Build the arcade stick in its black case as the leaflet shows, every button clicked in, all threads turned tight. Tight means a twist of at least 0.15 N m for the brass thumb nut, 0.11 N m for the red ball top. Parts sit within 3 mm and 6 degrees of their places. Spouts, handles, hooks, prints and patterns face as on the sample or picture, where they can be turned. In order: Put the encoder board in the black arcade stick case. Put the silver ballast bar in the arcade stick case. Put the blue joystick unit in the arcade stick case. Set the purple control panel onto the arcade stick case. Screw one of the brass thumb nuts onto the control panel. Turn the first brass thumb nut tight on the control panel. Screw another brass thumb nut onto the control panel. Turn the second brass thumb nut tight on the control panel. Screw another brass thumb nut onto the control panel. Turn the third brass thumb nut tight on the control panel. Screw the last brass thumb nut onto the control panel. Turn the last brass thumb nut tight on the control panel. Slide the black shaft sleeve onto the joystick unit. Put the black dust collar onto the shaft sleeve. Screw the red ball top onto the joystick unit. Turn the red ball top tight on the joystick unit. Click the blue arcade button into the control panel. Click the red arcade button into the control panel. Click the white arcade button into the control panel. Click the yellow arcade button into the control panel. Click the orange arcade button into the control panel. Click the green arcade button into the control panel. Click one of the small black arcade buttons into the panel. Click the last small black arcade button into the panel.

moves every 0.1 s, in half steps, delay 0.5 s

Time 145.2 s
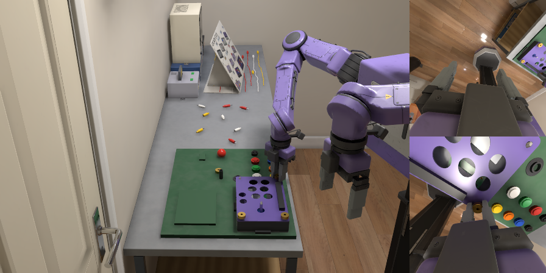C529 R557729583501600500450500586022e580635653 L565650445500600500469500595094e645583423

R497500500502610501500
Re503504503
hold
hold
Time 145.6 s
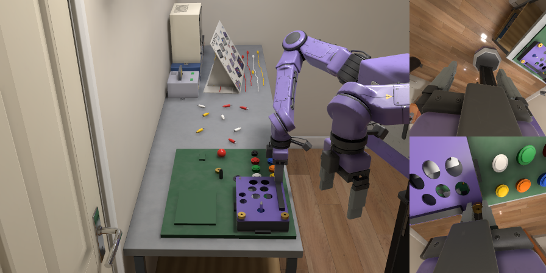C529 R557729583500600500533500594022e580635653 L565650445500600500469500595094e645583423

hold
hold
R497500500500454500510
R497500500500408500500
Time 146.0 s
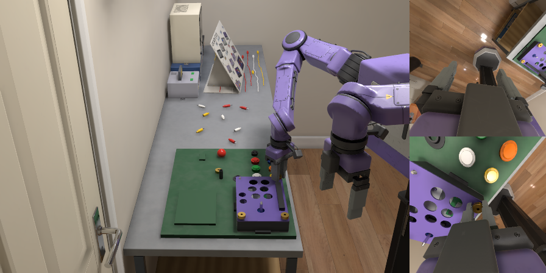C529 R557729583500600500579500561022e580635653 L565650445500600500469500595094e645583423

R500500500500372500500
R502500501500360500500
R502500501500354500500e502502504
R500500500500354500500
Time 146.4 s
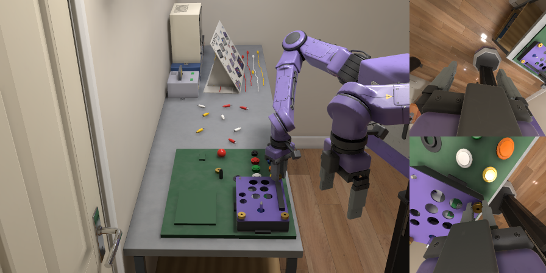C529 R557729583500600500577500563032e580635653 L565650445500600500469500595094e645583423

R500500500500352500500
R500500500500360500500
R500500500500398500500e500500503
R500500500500442500500
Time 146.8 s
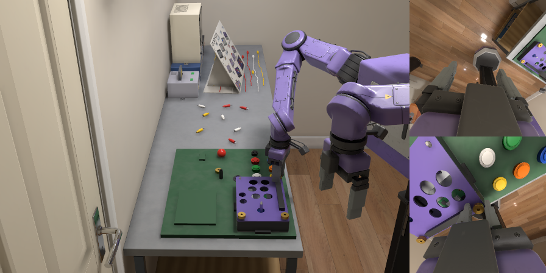C529 R557729583500600500525500597032e580635653 L565650445500600500469500595094e645583423

hold
hold
R500498500
hold
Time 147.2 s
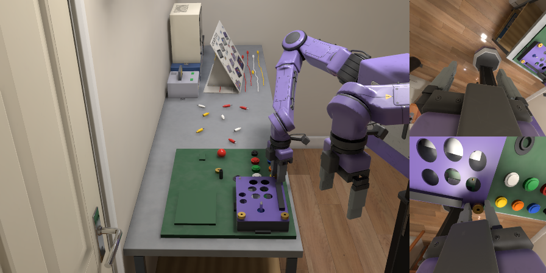C529 R557729583500600500443500582032e580635653 L565650445500600500469500595094e645583423

hold
hold
R500500500500542500468
R500500500500578500500
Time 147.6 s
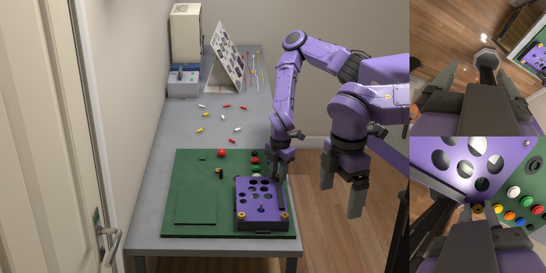C529 R557729583500600500435500576032e580635653 L565650445500600500469500595094e645583423

R500500500500594500500
R500500500500586500500e499500502
R500500500500574500500
R500500500500568500500
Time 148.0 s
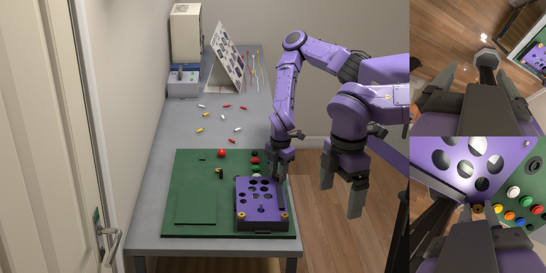C529 R557729583500600500443500582022e580635653 L565650445500600500469500595094e645583423

R500500500500566500500
R500500500500566500500
R500500500500566500500e499502502
R500500500500564500500
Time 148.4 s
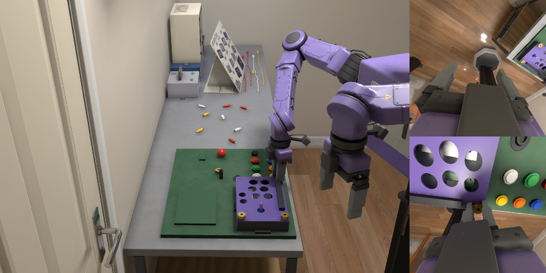C529 R557729583500600500482500598022e580635653 L565650445500600500469500595094e645583423

R500500500500564500500
R500500500500564500500
R501500498500564500500
R501500498500566500500
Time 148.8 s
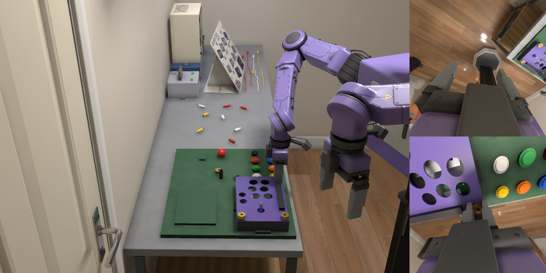C529 R557729583500600500519500598022e580635653 L565650445500600500469500595094e645583423

R501500498500566500500
R501500498500562500500
R498500499500546500500
hold
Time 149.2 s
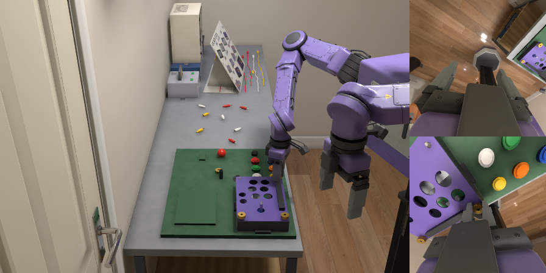C529 R557729583500600500552500585022e580635653 L565650445500600500469500595094e645583423

R500500500500488500500
R500500500500482500500
hold
hold
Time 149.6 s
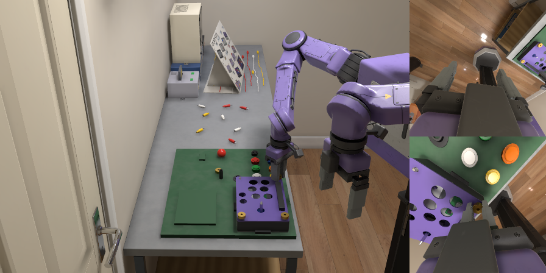C529 R557729583500600500577500564022e580635653 L565650445500600500469500595094e645583423

hold
R500500500500498500513
hold
hold
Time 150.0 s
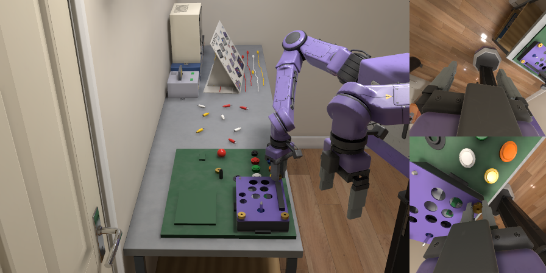C529 R557729583500600500575500566022e580635653 L565650445500600500469500595094e645583423

hold
R500492500
R500480500500498500500
R492470503500480500500
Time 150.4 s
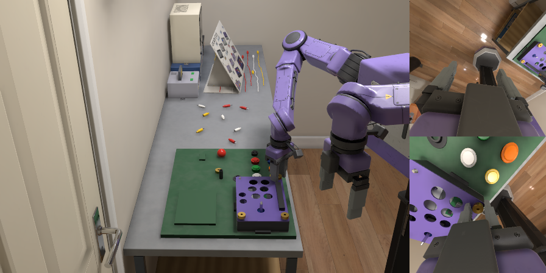C529 R557729583500600500574500567035e580635653 L565650445500600500469500595094e645583423

R475468513500446500500
R451472526500410500500
R428484541500382500500
R410494549500366500500
R398502555500360500500
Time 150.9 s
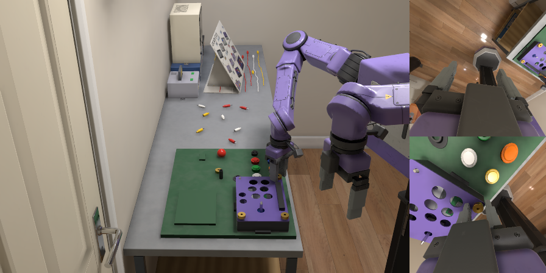C529 R557728583500600500573500568035e582636655 L565650445500600500469500595094e645583423

R392508558500356500500
R390512561502356501500
R388516562502356501500
R387522561502356501500
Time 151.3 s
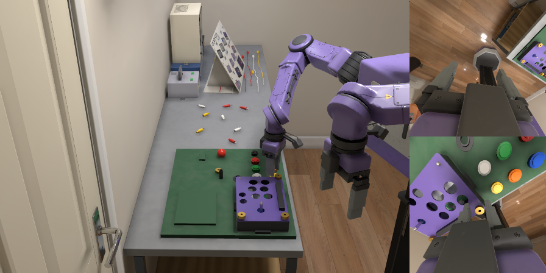C529 R547724588500600500524500597035e587640656 L565650445500600500469500595094e645583423

R390526558500354500500e440466462
R394530556500354500500
R404532550499362502500
R424536540499376502500
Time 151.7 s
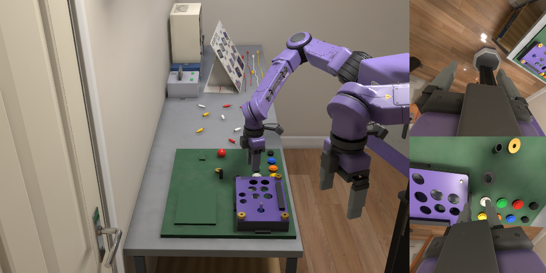C529 R530725598500600500448500585035e581634654 L565650445500600500469500595094e645583423

R447534528499402502500
R471528515500438503500
R488518508
R497510503502488501500
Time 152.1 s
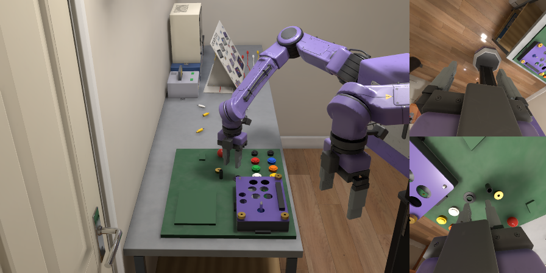C529 R514729606501600500405501532035e570629647 L565650445500600500469500595094e645583423

hold
hold
R500500500
hold
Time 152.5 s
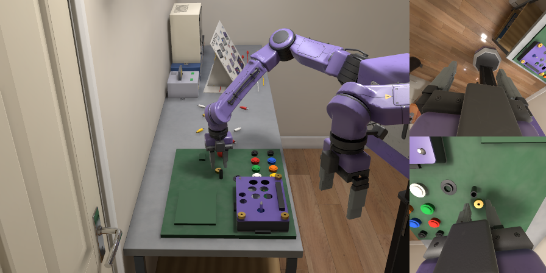C529 R506735611500600500402500482035e566630643 L565650445500600500469500595094e645583423

R500500500
R502510501
R502520501
R503526503
R502526501
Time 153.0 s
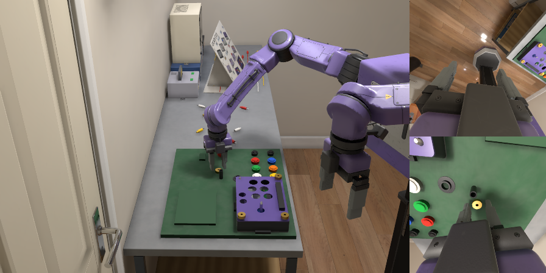C529 R506735611500600500402500478035e565630642 L565650445500600500469500595094e645583423

R502520501
hold
hold
R500500500500502500500
hold
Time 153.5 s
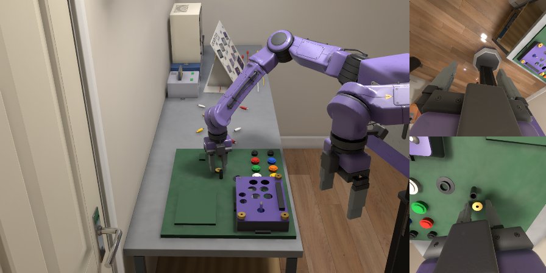C529 R506738611500600500402500479035e564631641 L565650445500600500469500595094e645583423

hold
hold
R501500498500500500465
hold
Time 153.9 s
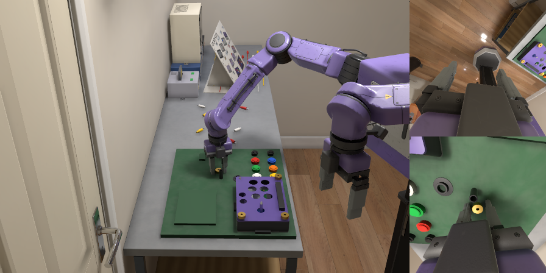C529 R506740611500600500402500479035e563631641 L565650445500600500469500595094e645583423

hold
hold
hold
hold
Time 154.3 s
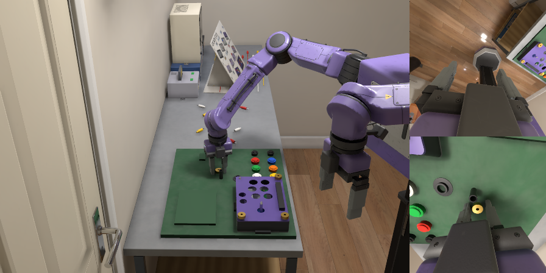C529 R506740611500600500402500479030e563631641 L565650445500600500469500595094e645583423

R502492501500498500500
R502476501500496500500
R504454495500478500500e523498522
R511432481500442500500
R523424467500406500500
R532428454500380500500
R538444443500368500500
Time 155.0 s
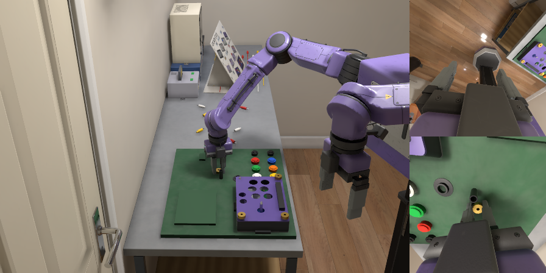C529 R506740611500600500402500479022e564631641 L565650445500600500469500595094e645583423

R541458437498362499500
R543470434498360499500
R543480434500358500500e500502500
R546490434500358500500e492500493
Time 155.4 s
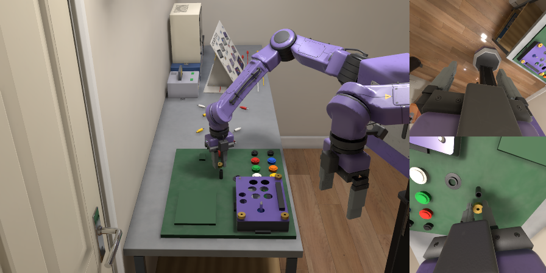C529 R508730608500600500415500448022e570630646 L565650445500600500469500595094e645583423

R545498436500358500500e490504494
R540506442500362500500
R535518451500374500500
R524524466498398499500
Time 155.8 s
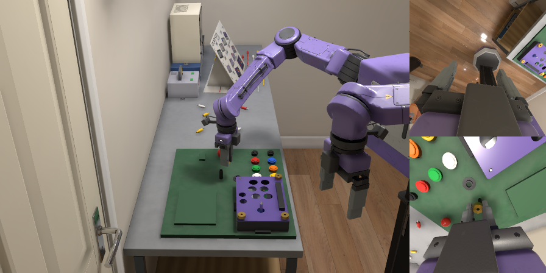C529 R515723598500600500475500403022e571629647 L565650445500600500469500595094e645583423

R515522479498436499500
R508516491
R503510497
hold
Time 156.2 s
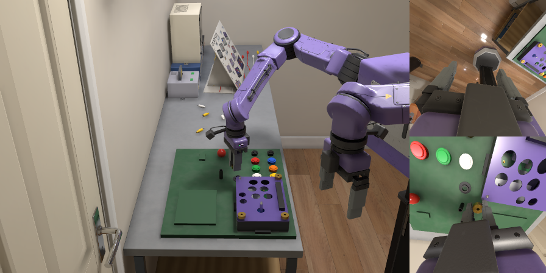C529 R522723588499600500550500414022e569630646 L565650445500600500469500595094e645582422

hold
hold
hold
hold
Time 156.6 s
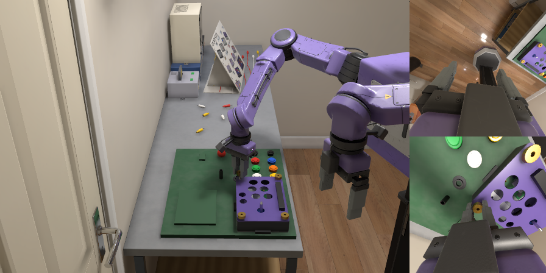C529 R524726584500600500578500437022e567630644 L565650445500600500469500595094e645582422

R500502503
R500506503
R502512501
R500514500
hold
R500506500
R500500500
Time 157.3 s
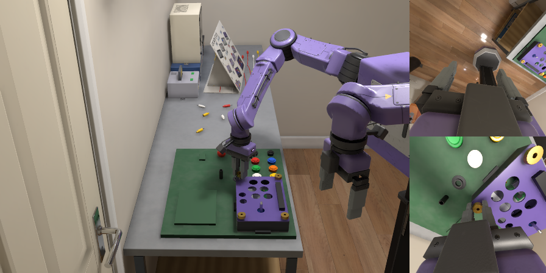C529 R524727585500600500578500437022e567630644 L565650445500600500469500595094e645582422

hold
hold
hold
hold
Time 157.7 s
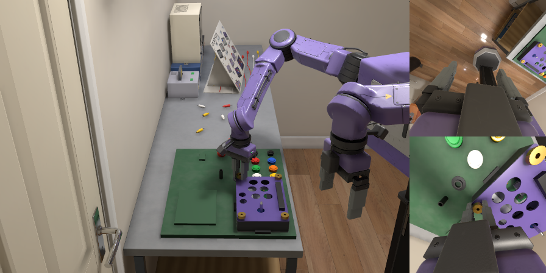C529 R524728585500600500578500437022e566630643 L565650445500600500469500595094e645582422

hold
R500500500500550500500
R500500500500600500500
R501500498500638500500
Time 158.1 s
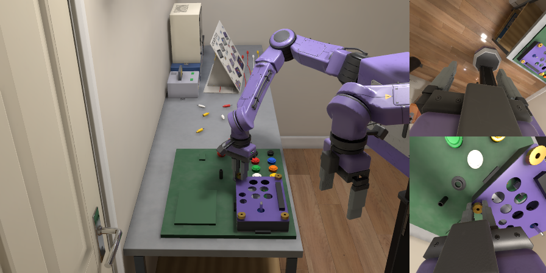C529 R524728585500600500578500437022e566630644 L565650445500600500469500595094e645582422

R501502498500652500500e497496497
R500502497500658500500
R500502497500660500500
R500502497500660500500
R500502497500660500500e494492492
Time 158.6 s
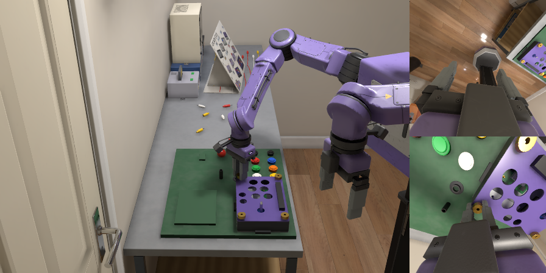C529 R524728585500600500546500411022e566629643 L565650445500600500469500595094e645582422

R498502499500662500500
R498502499500662500500e494494492
R498502499500662500500
R498502499500660500500
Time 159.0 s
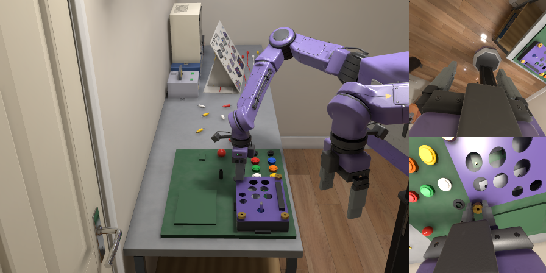C529 R524728584500600500461500408022e565628642 L565650445500600500469500595094e645582422

R498502499500660500500e494490492
R497502500500662500500
R497502500500662500500
R497502500500662500500e494488492
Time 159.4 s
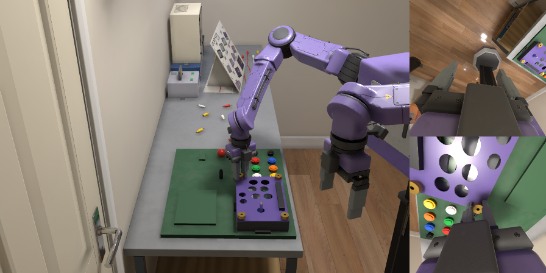C529 R524728584500600500404500473022e564626641 L565650445500600500469500595094e645583422

R497502500500660500500
R499502502500660500500
R499502502500662500500e495484490
R499502502500662500500
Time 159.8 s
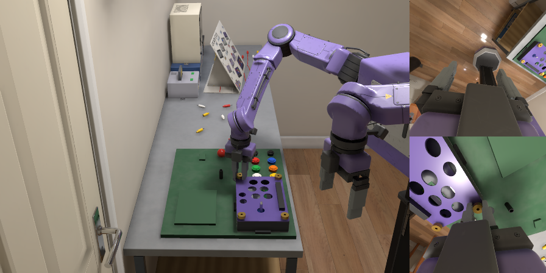C529 R524728584500600500418500558022e563624640 L565650445500600500469500595094e645583422

R499502502500662500500e495486490
R499502502500660500500
R499502502500660500500e493478486
R499502502500652500500
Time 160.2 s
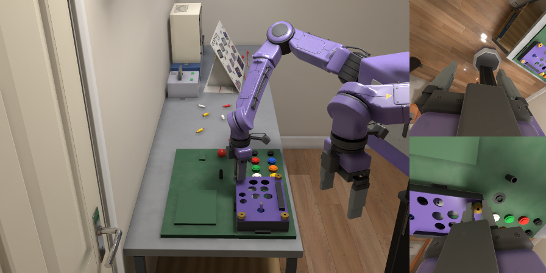C529 R524728584500600500494500600022e562622638 L565650445500600500469500595094e645582422

R499502502500612500500
R499502502500564500500
hold
hold
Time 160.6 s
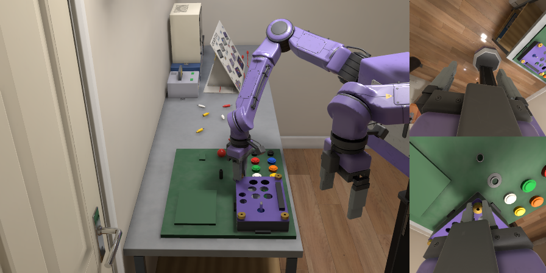C529 R524728585500600500574500568022e561619636 L565650445500600500469500595094e645582422

hold
hold
R500502500500452500510e503512508
R500502500500404500500e507522516
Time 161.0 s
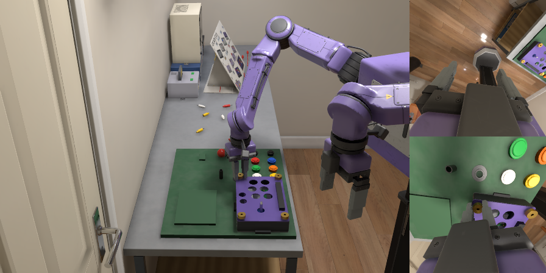C529 R524728585500600500597500525022e560616634 L565650444500600500469500595094e645582422

R501502498500366500500
R501500498500350500500e508524518
R501498498500346500500
R500498500500344500500e508522515
